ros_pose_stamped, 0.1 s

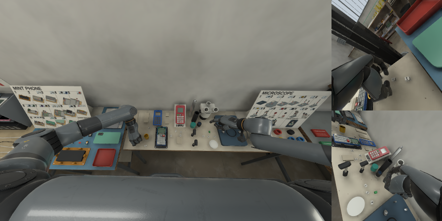R 417 -326 133, -1 1 -100, 83 56 0, 0, tips 36 77 94, 30 110 121, 6 40 65, -13 37 60. L 378 195 31, 2 -22 -98, 98 20 -3, 5, tips 17 -31 108, 25 -62 109, 6 -43 74, -13 -40 67. Base. Camera 121 2 757, 56 1 -83, 2 -100 0
right_pose: {position: {x: 0.4166, y: -0.3264, z: 0.1330}, orientation: {x: -0.469, y: -0.883, z: -0.004, w: 0.007}}
right_gripper: {position: 0.0000}
right_thumb: {thumb_x: 0.0355, thumb_y: 0.0773, thumb_z: 0.0943}
right_index: {index_x: 0.0296, index_y: 0.1103, index_z: 0.1205}
right_middle: {middle_x: 0.0056, middle_y: 0.0404, middle_z: 0.0646}
right_ring: {ring_x: -0.0130, ring_y: 0.0373, ring_z: 0.0598}
left_pose: {position: {x: 0.3776, y: 0.1949, z: 0.0308}, orientation: {x: 0.626, y: 0.772, z: -0.079, w: 0.076}}
left_gripper: {position: 0.0053}
left_thumb: {thumb_x: 0.0169, thumb_y: -0.0308, thumb_z: 0.1080}
left_index: {index_x: 0.0253, index_y: -0.0619, index_z: 0.1094}
left_middle: {middle_x: 0.0056, middle_y: -0.0434, middle_z: 0.0744}
left_ring: {ring_x: -0.0131, ring_y: -0.0402, ring_z: 0.0665}
base: {forward: 0.0000, left: 0.0000, turn_left: 0.000}

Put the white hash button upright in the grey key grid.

right_pose: {position: {x: 0.4168, y: -0.3268, z: 0.1329}, orientation: {x: -0.469, y: -0.883, z: -0.004, w: 0.007}}
right_thumb: {thumb_x: 0.0357, thumb_y: 0.0781, thumb_z: 0.0940}
right_index: {index_x: 0.0295, index_y: 0.1098, index_z: 0.1202}
right_middle: {middle_x: 0.0056, middle_y: 0.0404, middle_z: 0.0645}
right_ring: {ring_x: -0.0128, ring_y: 0.0366, ring_z: 0.0602}
left_pose: {position: {x: 0.3772, y: 0.1954, z: 0.0212}, orientation: {x: 0.627, y: 0.772, z: -0.077, w: 0.075}}
left_gripper: {position: 0.0052}
left_thumb: {thumb_x: 0.0170, thumb_y: -0.0306, thumb_z: 0.1081}
left_index: {index_x: 0.0251, index_y: -0.0619, index_z: 0.1093}
left_middle: {middle_x: 0.0056, middle_y: -0.0434, middle_z: 0.0745}
left_ring: {ring_x: -0.0132, ring_y: -0.0402, ring_z: 0.0666}
base: {forward: 0.0001, left: 0.0000, turn_left: 0.000}
